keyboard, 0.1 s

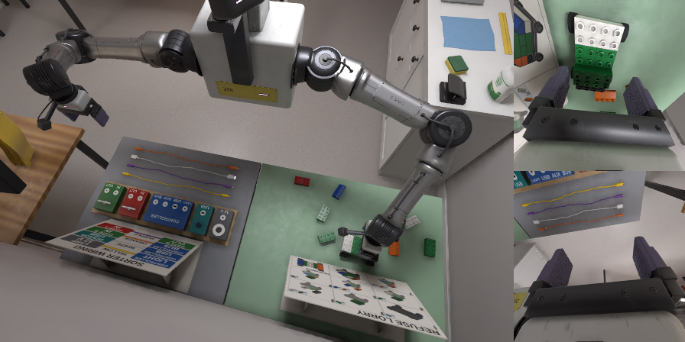R -573 675 522, 0 100 0, -97 0 23, 94. L 315 1009 189, 0 100 0, 33 0 94, 84. Camera 1110, -6 90 43, 100 7 0

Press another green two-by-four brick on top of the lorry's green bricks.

L> a16 w17 e2
